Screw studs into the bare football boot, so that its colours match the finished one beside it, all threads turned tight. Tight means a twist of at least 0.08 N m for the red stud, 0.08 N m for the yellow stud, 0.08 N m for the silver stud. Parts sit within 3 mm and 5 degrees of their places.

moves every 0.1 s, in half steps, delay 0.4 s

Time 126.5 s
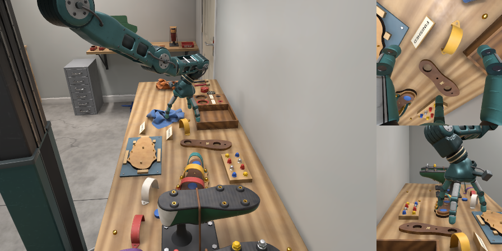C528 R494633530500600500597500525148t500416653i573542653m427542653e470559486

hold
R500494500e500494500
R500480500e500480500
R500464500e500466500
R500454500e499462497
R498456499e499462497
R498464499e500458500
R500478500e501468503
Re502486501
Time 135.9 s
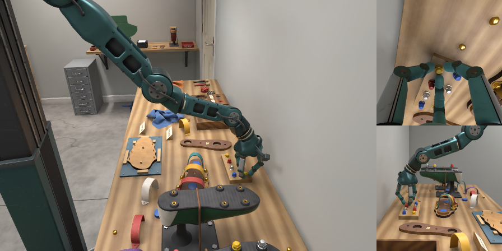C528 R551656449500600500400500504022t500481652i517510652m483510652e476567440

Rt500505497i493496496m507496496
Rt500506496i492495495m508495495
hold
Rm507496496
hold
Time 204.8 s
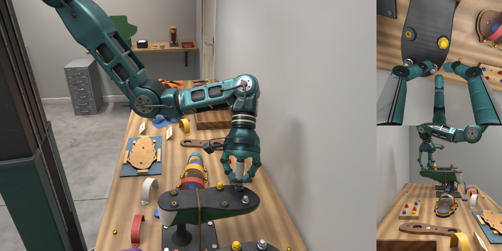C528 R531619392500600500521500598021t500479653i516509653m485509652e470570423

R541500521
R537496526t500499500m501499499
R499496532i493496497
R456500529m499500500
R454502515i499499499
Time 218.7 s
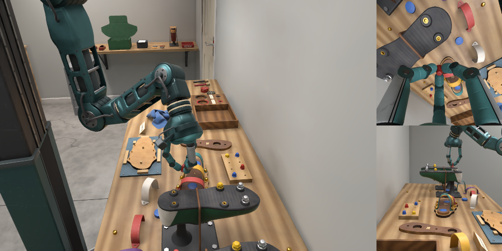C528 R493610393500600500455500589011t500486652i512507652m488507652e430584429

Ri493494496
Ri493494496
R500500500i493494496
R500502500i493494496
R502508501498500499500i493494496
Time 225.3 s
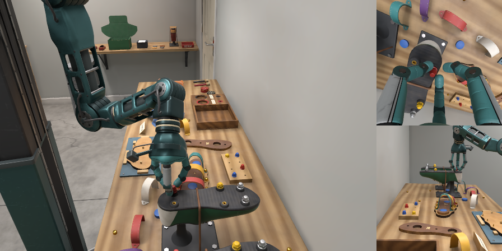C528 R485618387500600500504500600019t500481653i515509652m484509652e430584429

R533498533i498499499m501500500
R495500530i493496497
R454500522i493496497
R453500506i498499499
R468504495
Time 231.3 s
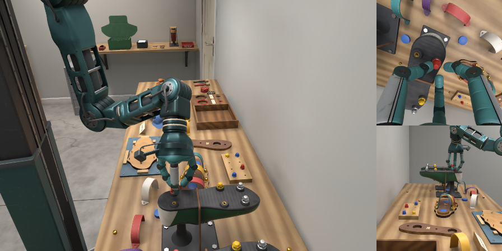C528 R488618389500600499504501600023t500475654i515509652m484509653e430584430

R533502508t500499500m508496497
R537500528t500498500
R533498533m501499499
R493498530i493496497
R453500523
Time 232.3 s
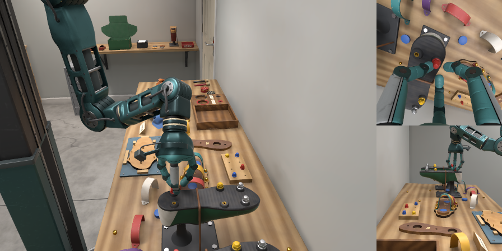C528 R490618389501600498504502600022t500477654i515509652m485509652e432584429

R518504509499494502500m507496498
R510504519500456500500
R501502509500414500500t500499500m501499499
R497498503501394498500
R497498501499398497500m499500500
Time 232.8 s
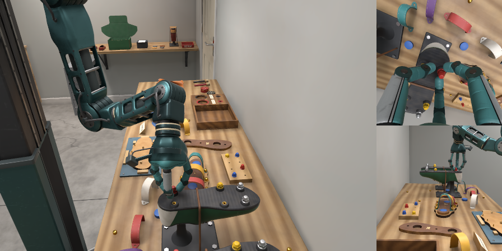C528 R487618384500600500504500600021t500483652i515509652m481511653e432584428

R501500498499436497500
hold
hold
R500500500500500500500
hold
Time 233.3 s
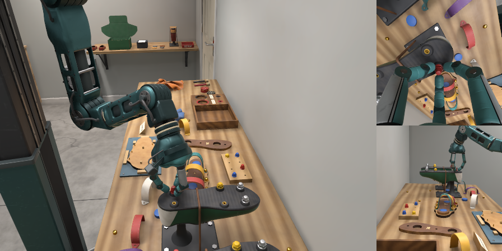C528 R488619387500600499433500574019t500482652i516509652m485509652e424584432

Rt500503500i498499500m502499500
Rt500505500i496498500m503498500
Rm504498500
Rt500499500i496498500m504498500
Rt500499500i500500499m504498501
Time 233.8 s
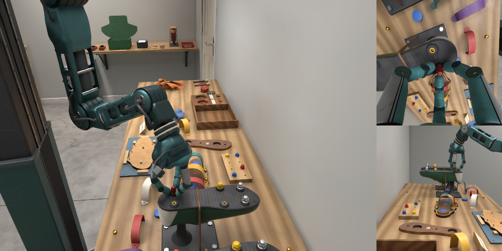C528 R489619387500600500430500571019t500482652i516509652m485509652e424584432

Rt500501499i499499499m499500500
Rt500508497i492495496m507496496
Rt500512495i486492493m512493492
Rt500512495i485492492m513493492
Rt500510495
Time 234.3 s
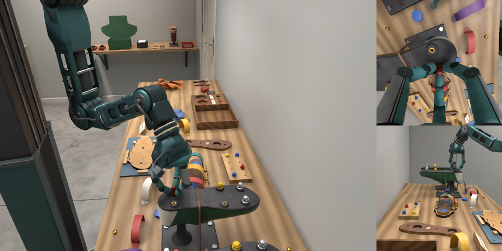C528 R489619387500600500430500571014t500484653i514508653m488507653e424584432

R499498502500504500500t500512494i484491491m514492492
R499498502500522500500t500513493i482490489m515491490
R500500500500542500500t500515492i481489488m517491489
R500498500500552500500
R499498502500554500500t500510496i486493493m511494494
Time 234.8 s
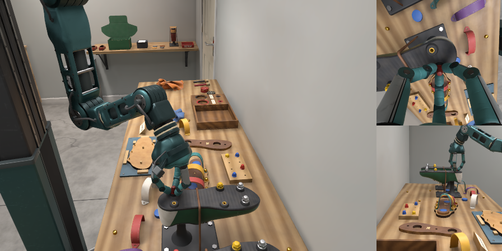C528 R489619386500600500430500572010t500486652i512507652m490506652e424584432

R499498502500554500500t500511494i485492491m513493492
R499498502500552500500t500513494i483491490m515492491
R500500500500532500500t500515492i481490488m516491489
R502498501499512502500i481490488
R499498502i481490488
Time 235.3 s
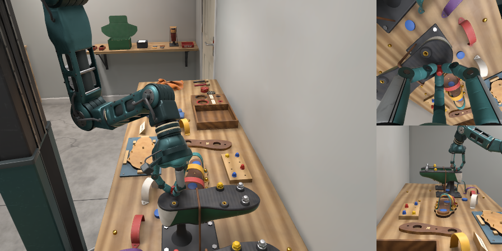C528 R489619386500600500465500594010t500486652i512507652m490506652e427584430

R499498502500500500500i481490488m516491490
hold
R499498502500506500500
R499498502500530500500
R499500502500556500500
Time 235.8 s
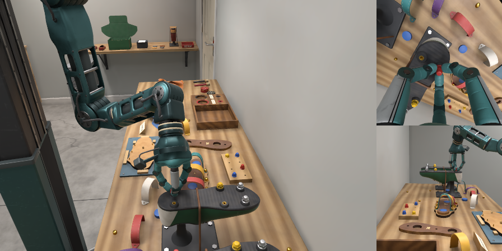C528 R489619386500600499484501599009t500486652i512507652m490506651e429584429

R499500502500568500500
R500500500500566500500
R498500499501542503500i481490488m514492491
R494500500501516503500
Ri480489487m512494493
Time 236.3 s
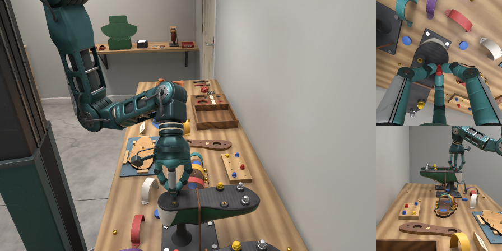C528 R489619387500600499510501599010t500485652i512507652m490506651e434584428

hold
Rt500512494i484492491m509495495
R493498502t500504498i494497497m503498498
R493496502t500499500i501500500m499500500
R493484502502498501500t500499500i501501500
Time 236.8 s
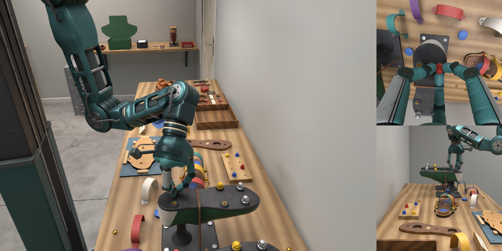C528 R490619386500600499535501594009t500485652i513507652m492505651e438583426

R494472504500492500500t500499500i501501500m499501500
R502462511500480500500t500498500i502501500m499501500
R513460524500470500500t500497500i503502500m495503501
R528472546500466500500m494503501
R537486567500466500500m495503501
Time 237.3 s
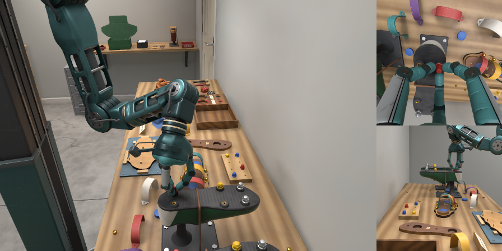C528 R489616387500600499533501594013t500483653i514508652m490506651e438583426

R542494577500466500500
R543498582500466500500
R546500585502466501500m499501500
R548500585503468499500
R549502588503472499500
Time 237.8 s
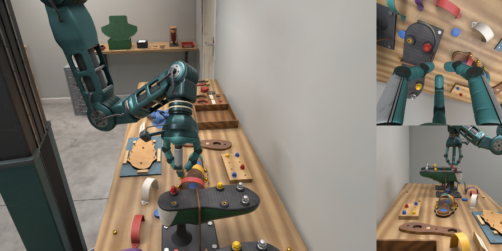C528 R496609400500600499503501600022t500480653i517510652m484509652e439583429

R548500590502474501500
R547500592500476500500
R550502591501476498500
R548510590503474499500
R547522587503472499500
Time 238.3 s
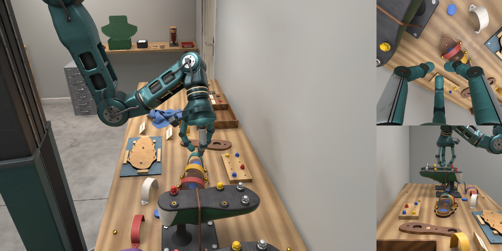C528 R509610424499600499475501597023t500480653i517510652m483510652e446581434

R543538580503468499500
R540552572500466500500
R537562569500466500500
R537566569503466499500
R537564569503466499500
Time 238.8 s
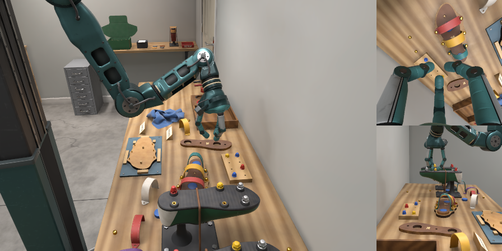C528 R521614448500600499451501587023t500480653i517510652m483510652e454578443

R537564567501466498500
R537566567501466498500
R536564564503468499500
R529562549503478499500
R520558533501490498500
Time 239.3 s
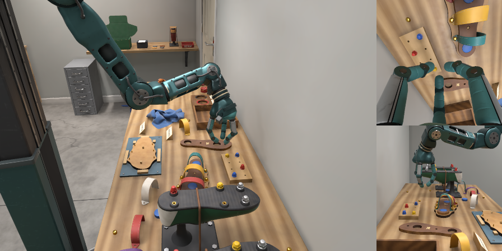C528 R531632467499600499426500567023t500480653i517510652m483510652e460574450

R510546514501496498500
R503532503
R501518498
hold
hold
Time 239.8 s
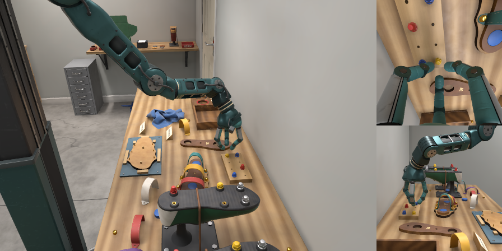C528 R538647479499600499415500553023t500480653i517510652m483510652e469567458

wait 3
R499500497
hold
R499500497
hold
hold
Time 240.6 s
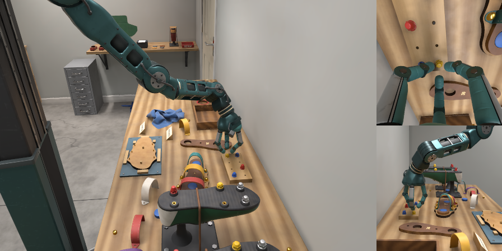C528 R538650479500600499415500553023t500480653i517510652m483510652e470566458

R501512503
R503524503503500499500
R503526503
R502520501
R500514500
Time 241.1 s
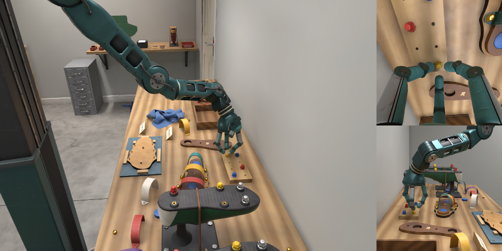C528 R537650479500600499415500553023t500480653i517510652m483510652e470566458

R500508500
R498504499
hold
hold
Rt500506500i496498500m504498500
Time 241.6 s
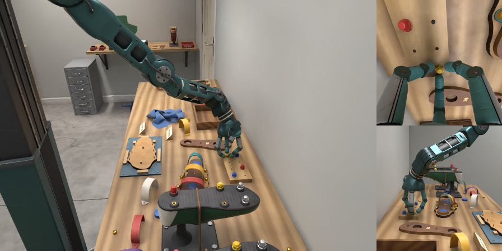C528 R538656479500600500415500553023t500480653i517510652m483510652e475561461

hold
Rt500506500i496497500m504498500
Rt500506500i496497500m504498500
R499502502t500501500i499500500m504497500
Rt500503498i496498498m504498498
Rt500506496i492495495m507496495
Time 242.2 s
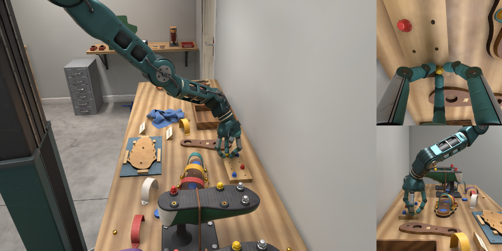C528 R538656479501600500415500553016t500485653i515509653m485508652e475562461

Rt500508496i491495495m508496495
hold
hold
R500488500
R501472498500502500500
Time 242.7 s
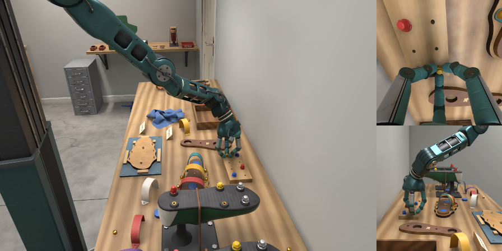C528 R538656479500600500415500553011t500487652i513507652m488507652e475561461

R499450496500506500500
R498432487500508500500
R493424461500510500500
R489426436499514502500
R486428422499516502500
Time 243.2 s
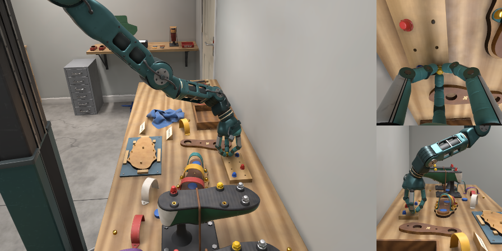C528 R538652479501600500416500554011t500487652i513507652m488507652e470566458

R485430418499516502500
R486430416499516502500
R488430417500514500500
R487432414498514499500
R485438414497516501500
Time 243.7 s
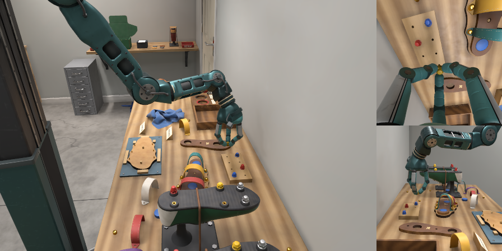C528 R536634467501600500422500562011t500487652i513507652m488507652e462573450

R485450407499516502500
R485464401499516502500
R483482396499514502500
R481494393498514499500
R481498393498516499500
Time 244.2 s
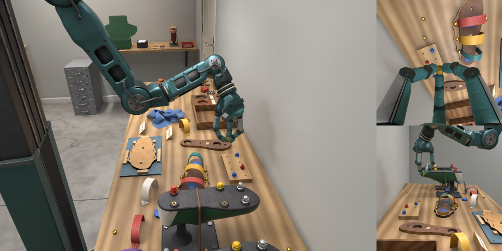C528 R532615444501600500431500573011t500487652i513507652m488507652e458577441

R481500395500516500500
R483500396500514500500
R483500394497514501500
R483500394497516501500
R483500396498514499500
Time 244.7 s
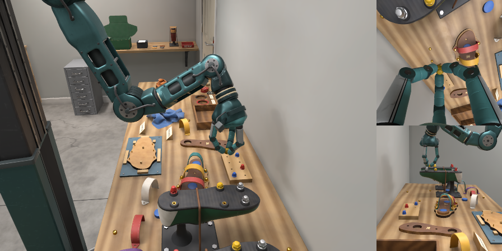C528 R527610416500600500443500582011t500487652i513507652m488507652e456578431

R482502408498510499500
R487504425
R492512452500502500500
R496518477
R498512493
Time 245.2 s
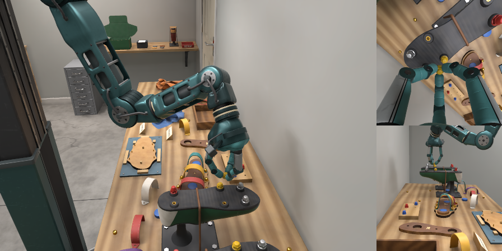C528 R523610387500600500454500589011t500487652i513507652m488507652e456577421

R499504497498500499500
R500500500
hold
hold
hold
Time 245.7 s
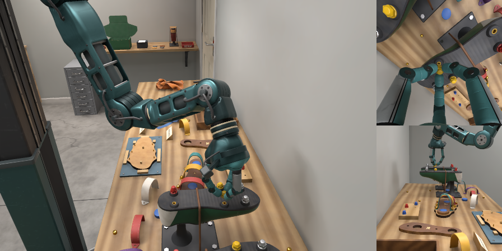C528 R521613375500600501457499590011t500487652i513507652m488507652e456577417

R502510501
R502518501
R502520501
R502516501
R500514500
R500510500500506500500
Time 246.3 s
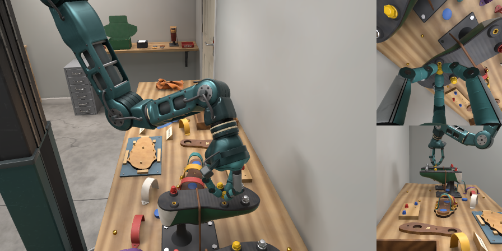C528 R521614375500600500457500590011t500487652i513507652m488507652e456577417

R500504500500540500500
R499502502500574500500
R500502500499590502500
R500502500501592503500
R499502502500592500500
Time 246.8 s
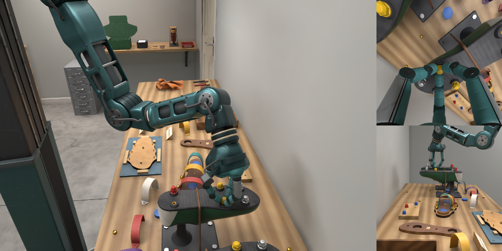C528 R521618375500600500458500591010t500487652i513507652m488507651e455577418

R499502502500586500500
R502498501500554500500
R502494501502520501500
Rt500506497i492494496m506497497
R502496501500500500500i493494496
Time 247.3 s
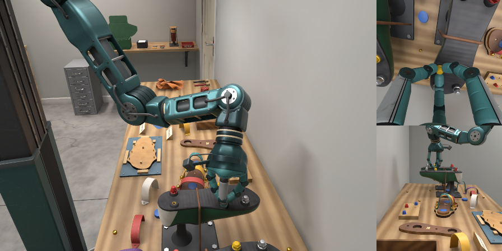C528 R521618375501600500535500594010t500487652i513507652m489507651e466572415

Ri493494496
Rt500505498i495495497m503498499
Rt500503499i497497498m501500500
Rt500499500i501500500m499500500
Rt500498500i502501501m498501500
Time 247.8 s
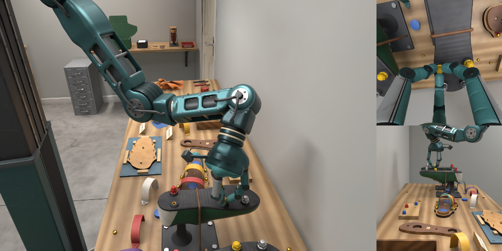C528 R521617375500600500557500582009t500488652i512507652m489506651e470569414

Rt500497500i503502501m498501500
Rt500497500i504502501m497502500
Rt500497500i505503501
hold
Rt500498501m499500501
R498500499500494500500t500498501i501500501m498501502
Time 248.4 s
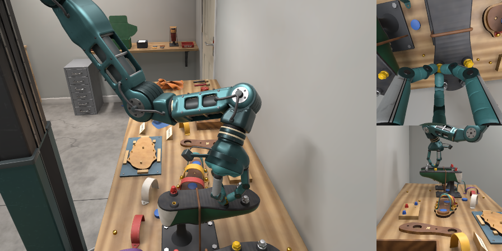C528 R521617375500600500557500582008t500487652i510506650m489506650e470569414

R497498501500462500500
R499500502500428500500t500499500m498501501
R499500502500412500500t500499500
R500498500498416499500i501500500
R501498498498446499500
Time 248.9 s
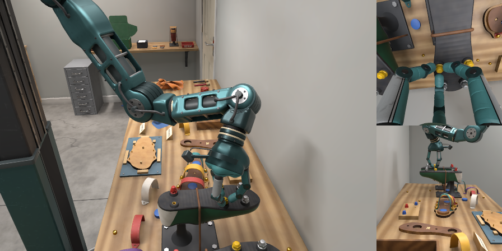C528 R521617375500600500552500585016t500483652i515509652m486508652e470569414

hold
R500502500
Rm499500500
hold
hold
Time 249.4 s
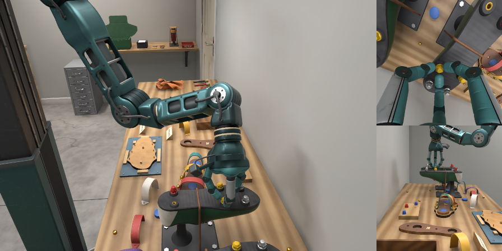C528 R521617375500600500492500600019t500482652i516509652m485509652e460575417

R497498501
hold
hold
hold
R518504509
